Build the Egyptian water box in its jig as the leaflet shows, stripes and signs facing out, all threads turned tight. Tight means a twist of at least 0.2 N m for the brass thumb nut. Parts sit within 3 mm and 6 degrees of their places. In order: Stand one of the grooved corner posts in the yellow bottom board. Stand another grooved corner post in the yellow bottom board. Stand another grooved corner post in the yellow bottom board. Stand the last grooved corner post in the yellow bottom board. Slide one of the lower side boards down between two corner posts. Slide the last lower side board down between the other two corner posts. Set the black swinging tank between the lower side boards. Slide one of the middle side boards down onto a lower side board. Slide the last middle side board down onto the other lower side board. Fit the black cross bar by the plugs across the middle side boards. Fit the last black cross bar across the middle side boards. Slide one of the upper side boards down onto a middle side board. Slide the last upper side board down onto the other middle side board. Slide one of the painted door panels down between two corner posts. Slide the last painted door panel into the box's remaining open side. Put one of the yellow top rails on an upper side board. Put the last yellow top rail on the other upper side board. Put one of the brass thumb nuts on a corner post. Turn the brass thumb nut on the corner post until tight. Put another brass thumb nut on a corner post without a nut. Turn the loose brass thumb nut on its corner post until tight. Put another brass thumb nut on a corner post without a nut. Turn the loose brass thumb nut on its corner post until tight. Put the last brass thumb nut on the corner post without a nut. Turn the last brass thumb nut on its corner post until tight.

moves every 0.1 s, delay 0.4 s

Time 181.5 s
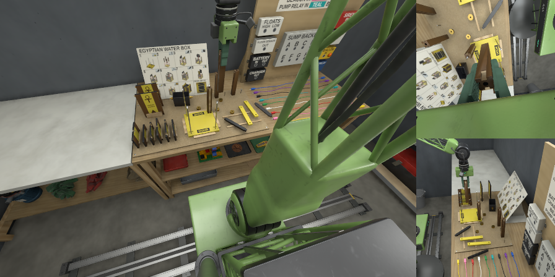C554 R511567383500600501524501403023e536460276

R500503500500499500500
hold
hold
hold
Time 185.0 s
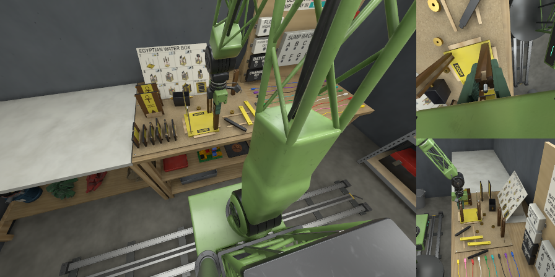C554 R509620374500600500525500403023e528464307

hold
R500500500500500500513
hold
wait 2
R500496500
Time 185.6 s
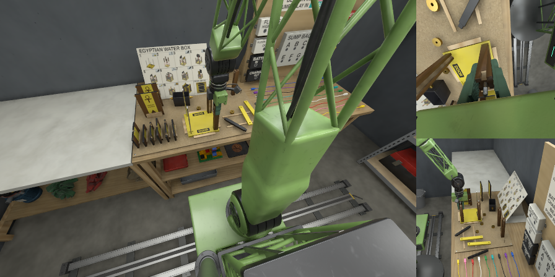C554 R509620374500600500525500403024e527464307

R500489500
R500476500
R500463500
R503456506
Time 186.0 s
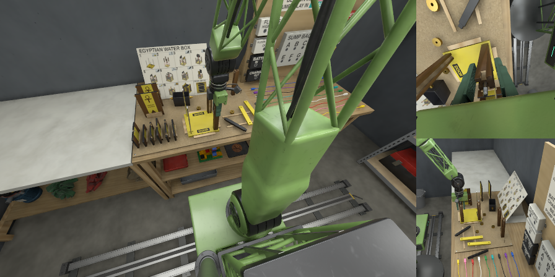C554 R509620374500600500525500403037e528464306

R507458518
R513470532499500500506
R518485543
R520496550
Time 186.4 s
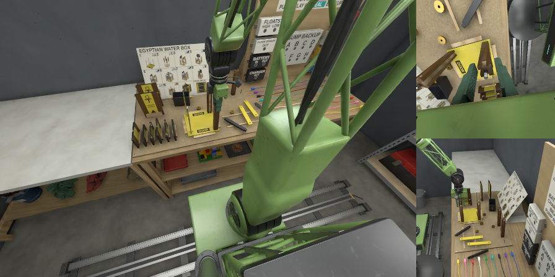C554 R509608374500600500525500403037e531462294

R520500551
R521501550
R521501551
R521501551
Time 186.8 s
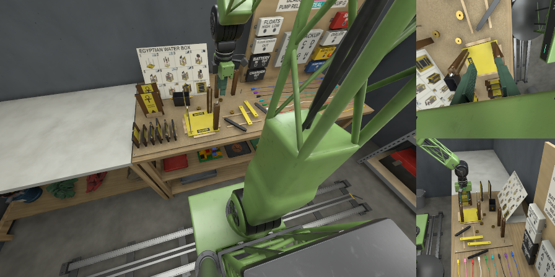C554 R515597389500600500525500403043e532463301

R521501550
R521501550
R521501550
R521501550
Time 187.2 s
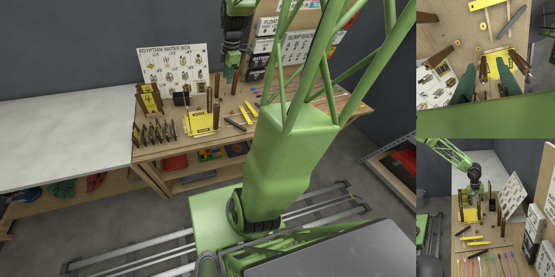C554 R524596410500600499525499403043e533467319

R520501550
R519503548
R518509544
R514515532
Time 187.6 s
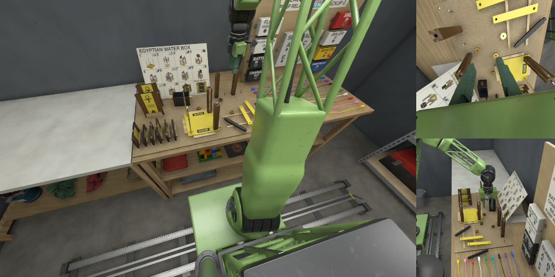C554 R533597432500600499525499403043e536473337

R506518516
R501514504
hold
hold
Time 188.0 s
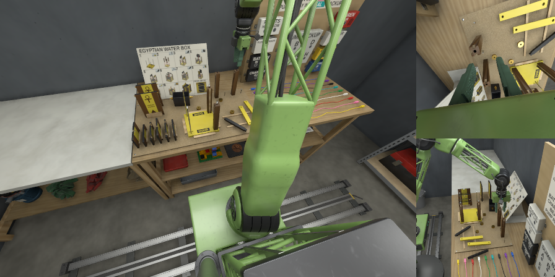C554 R541599452500600499525499403043e539481352

hold
hold
hold
hold
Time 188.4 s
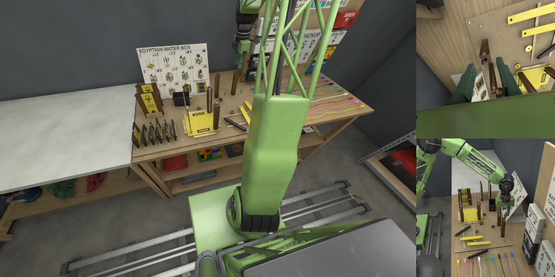C554 R542604454500600500525500403043e540482355

R500506500
R500514500500501500500
R500522501
R500527501
R500529500
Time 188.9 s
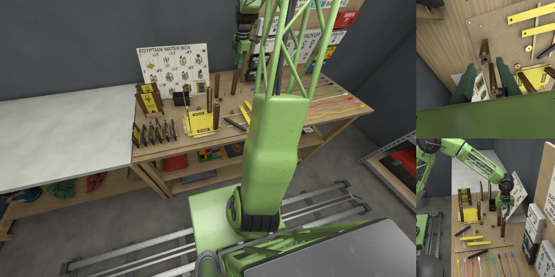C554 R542604454500600500525500403043e540482355

R500528500
R500520500
R500514500
R500507500
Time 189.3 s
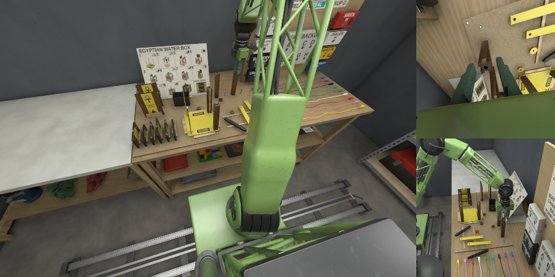C554 R542616454500600499524500403043e540485360

hold
hold
R500500500501501500470
hold
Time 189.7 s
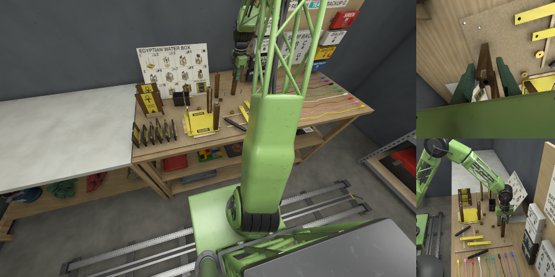C554 R542622454500600500524500403043e540487364

R500500500500500500500
R500500500
hold
hold
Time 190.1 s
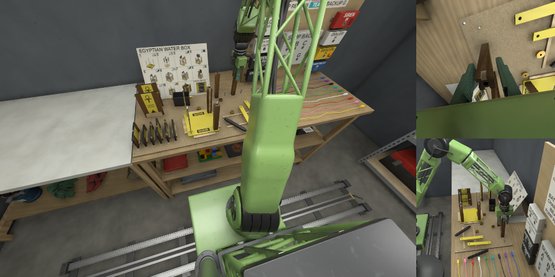C554 R542622454500600501523501403032e540487363

hold
hold
R500492500
R500482500
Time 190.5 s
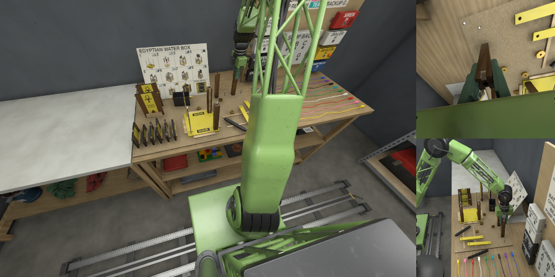C554 R542622454500600500523500403023e540487364

R500468499
R500458499500499500500
R498450498500497500500
R494448496500493500500
R488451491500485500500
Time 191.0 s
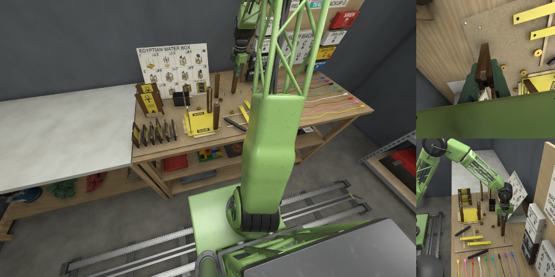C554 R542615454500600500523500403023e540485359

R482455486500478500500
R477465483499473500500
R475476482499471500500
R475484482500470500500
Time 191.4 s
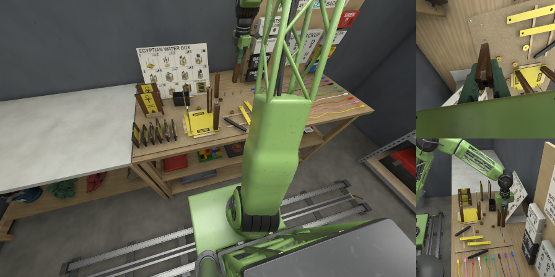C554 R539593452500600501535501406023e538478348

R475486481500469500500
R475488481500469500500
R475488481499470500500
R475487480499470500500
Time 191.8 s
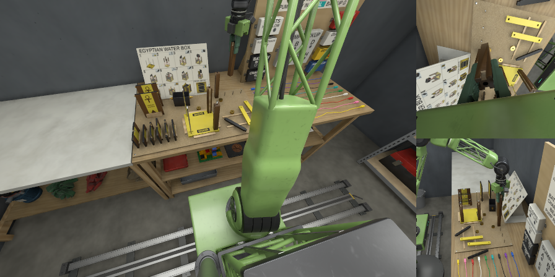C554 R529581444500600501571500429023e534474337

R475488481500469500500
R475487481500469501500
R475487481500469501500
R474488482500469500500
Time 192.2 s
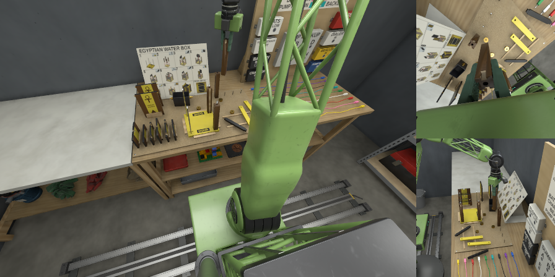C554 R518576436500600500595500469023e531470329

R474487481500470500500
R475488481499470500500
R475487481499469500500
R475487481500469500500
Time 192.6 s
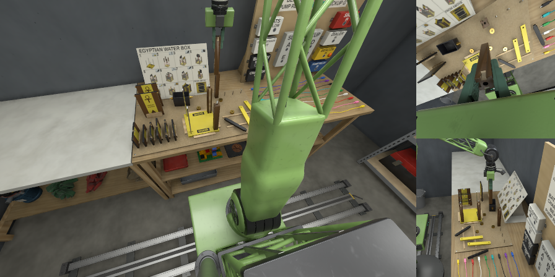C554 R507570428500600501599500515023e528468321

R475488481500470500500
R475487480500470500500
R475487481500469500500
R475488481499469500500
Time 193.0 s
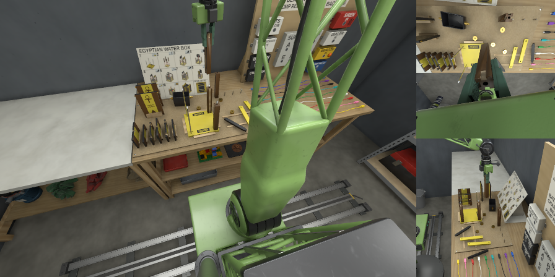C554 R496565420500600500581500558023e526466314

R475488482499470500500
R475487481500470501500
R475488481500469501500
R474494481500469500500
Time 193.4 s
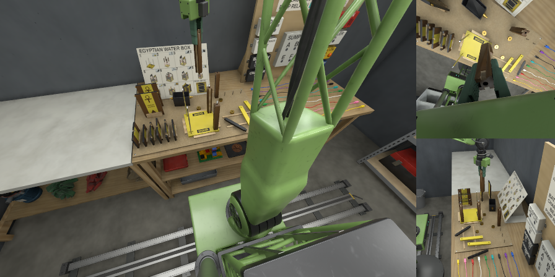C554 R485560411501600500547499588023e524465307

R475503482499471500500
R481519485499477500500
R487534490500484500500
R493533496500491501500
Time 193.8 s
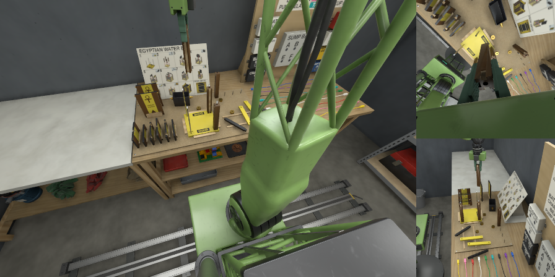C554 R474555403500600501502499600023e523464302

R498522498
R500511500
hold
hold
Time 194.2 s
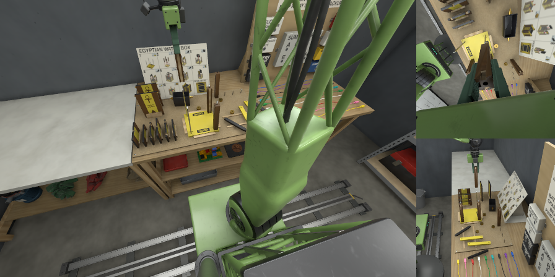C554 R468566399500600500476500597023e520464303

hold
hold
hold
hold
R500505500
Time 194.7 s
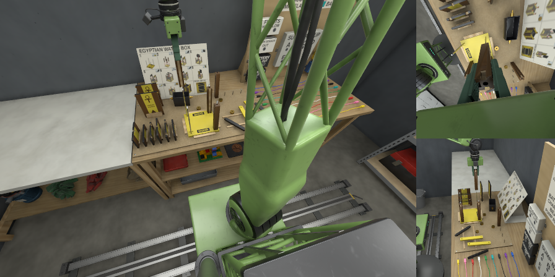C554 R467569399500600500476500597023e520464304

R500510501
R500511501
R500509500
R500508500
R500507500
R500504500
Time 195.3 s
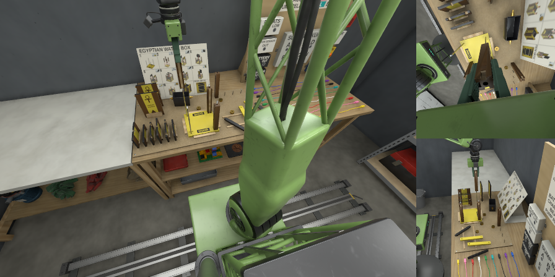C554 R467572399500600500476500597023e519465305

hold
hold
hold
hold
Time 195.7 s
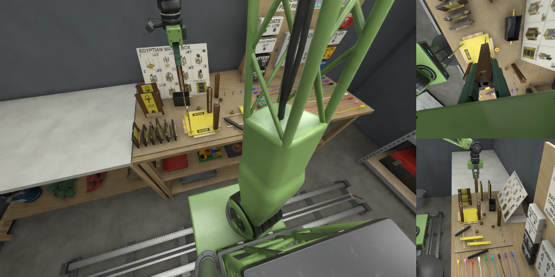C554 R467575399500600500476500597023e518465306

R500507500
R500516500
R500527500
R500534500
R500539500
R500540500
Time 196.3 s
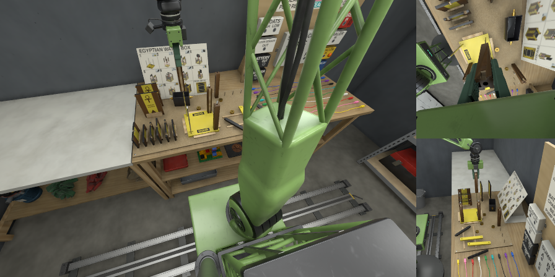C554 R467577399500600500476500597023e518465307

R500540500
R500540500
R500540500
R500539500
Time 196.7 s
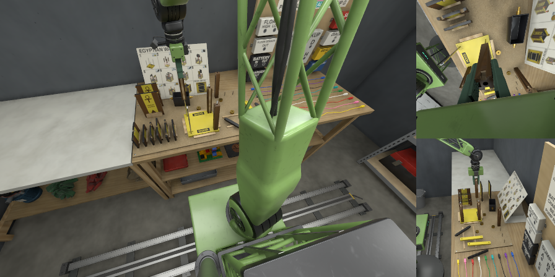C554 R467593399500600500476500597023e514468315

R500532500
R500523500
R500515500
R500511500
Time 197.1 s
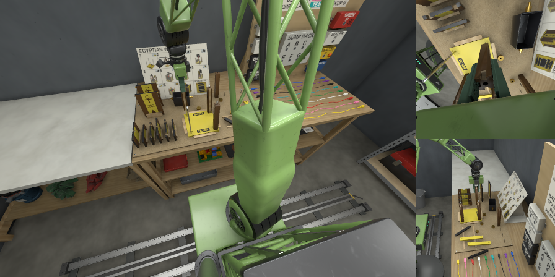C554 R467610399500600500476500597023e509471324

hold
R500501500
hold
hold
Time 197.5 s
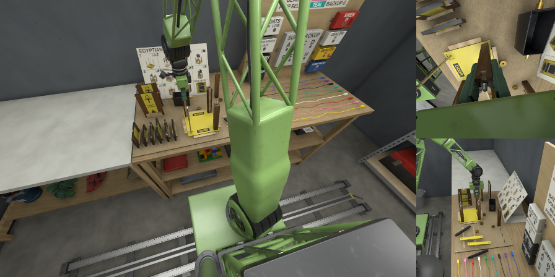C554 R467620399500600500476500597023e506473329

hold
R500501500500500500513
hold
R500501500
hold
R500495500
R500488500
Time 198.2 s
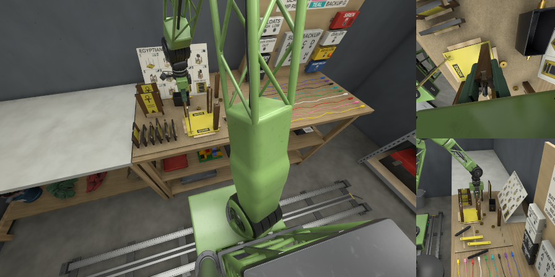C554 R467620399500600500476500597030e506473329

R500475500
R500461501
R506455506
R515458516
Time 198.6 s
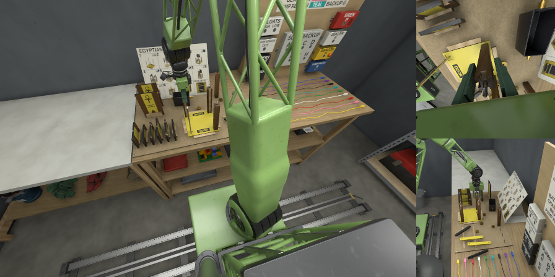C554 R467619399500600500476500597037e507473328

R525471527500500500506
R533486535
R537496540
R538500540
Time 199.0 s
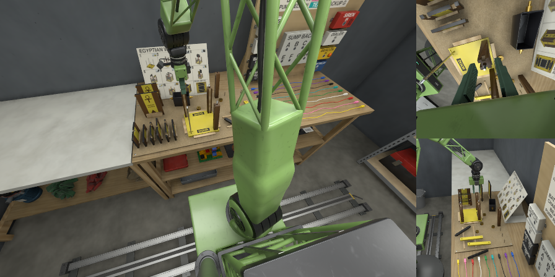C554 R469603401500600500476500597037e513469319

R538500540
R538501541
R538500540
R538500540
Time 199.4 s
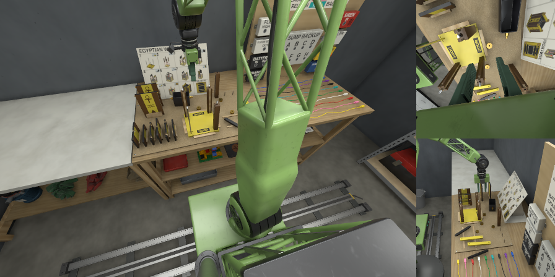C554 R483597416499600500476500597043e518470326

R536503539
R533509536
R525513527
R513517514
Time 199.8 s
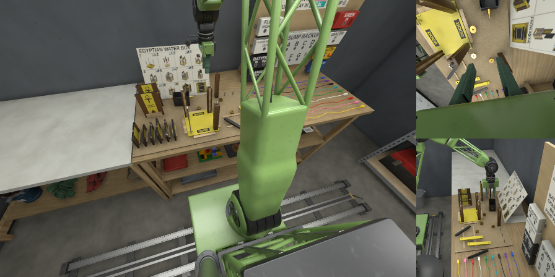C554 R500597433499600500476500597043e523474338

R503514504
R500507500
hold
hold
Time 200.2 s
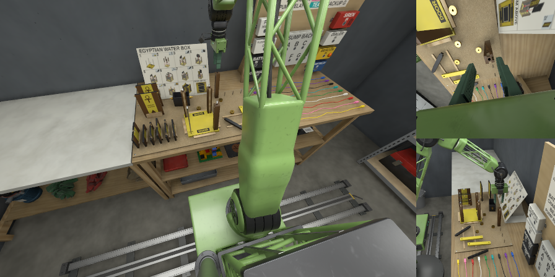C554 R512601446499600500476500597043e527479348

hold
hold
R500506500
R500514500
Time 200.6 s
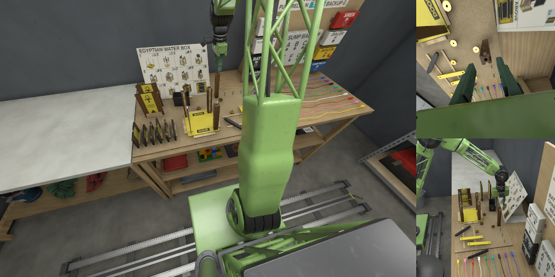C554 R513604447500600500476500597043e527479349

R500522501
R500527501
R500529501
R500528500
R500521500
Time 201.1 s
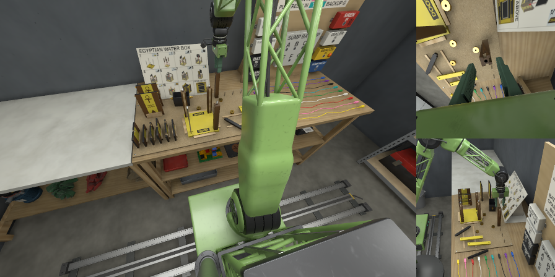C554 R513608447500600500476500597043e526481352

R500514500
R500507500
hold
hold
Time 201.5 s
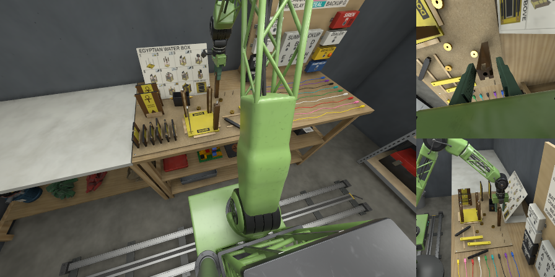C554 R513619447500600500476500597043e525484358

R500500499500501500470
hold
hold
hold
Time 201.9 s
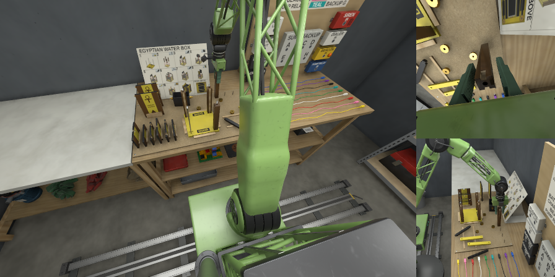C554 R513622447500600500476500597043e525485359

hold
hold
hold
hold
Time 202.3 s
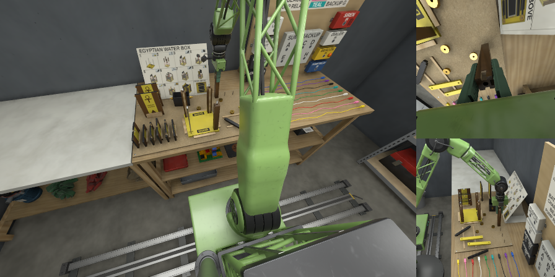C554 R513622447500600500477500597024e525485359

R500491501
R500481501
R500467500
R500457500
R500449500
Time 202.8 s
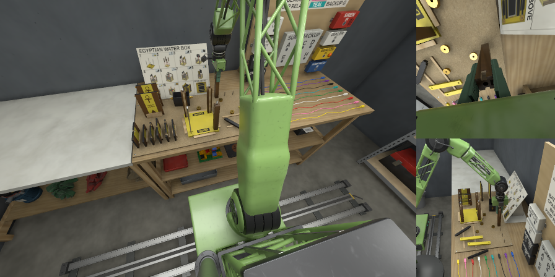C554 R513622447500600500477500597023e525484358

R500446499
R498446496
R496447492
R492452483
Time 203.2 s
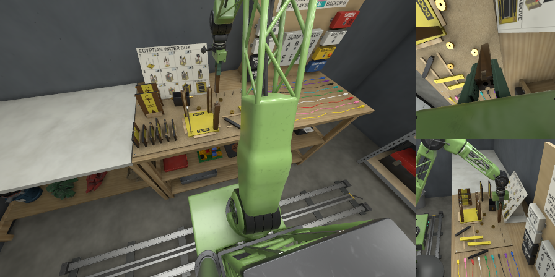C554 R513606447500600500477500597023e527479349

R488458473
R484467463
R481477457
R478486453
